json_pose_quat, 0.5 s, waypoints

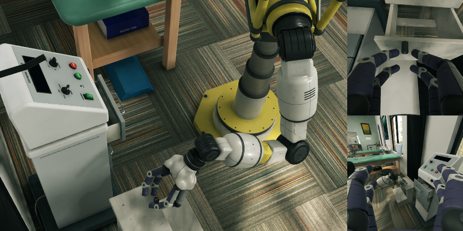R 545 38 1172, 3 100 -7, 100 -3 0, 202, tips 29 -117 235, 29 116 235, -29 116 235, -29 -116 235. L 556 760 568, 60 31 -73, -46 89 0, 37, tips 29 31 234, 29 -31 233, -29 -31 233, -29 30 233. Camera 603 1591 2420, -6 -56 -83, -100 2 6
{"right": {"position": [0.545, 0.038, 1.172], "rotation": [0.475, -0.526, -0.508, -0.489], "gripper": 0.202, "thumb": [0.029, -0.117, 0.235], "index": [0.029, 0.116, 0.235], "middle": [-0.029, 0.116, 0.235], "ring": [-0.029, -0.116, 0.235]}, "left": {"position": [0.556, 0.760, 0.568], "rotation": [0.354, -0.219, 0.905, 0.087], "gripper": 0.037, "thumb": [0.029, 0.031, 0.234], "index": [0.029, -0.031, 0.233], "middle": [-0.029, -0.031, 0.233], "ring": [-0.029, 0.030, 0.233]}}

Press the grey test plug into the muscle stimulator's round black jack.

{"left": {"position": [0.561, 0.762, 0.555], "rotation": [0.357, -0.219, 0.904, 0.088], "gripper": 0.031, "thumb": [0.029, 0.029, 0.235], "index": [0.029, -0.029, 0.235], "middle": [-0.029, -0.028, 0.235], "ring": [-0.029, 0.028, 0.235]}}
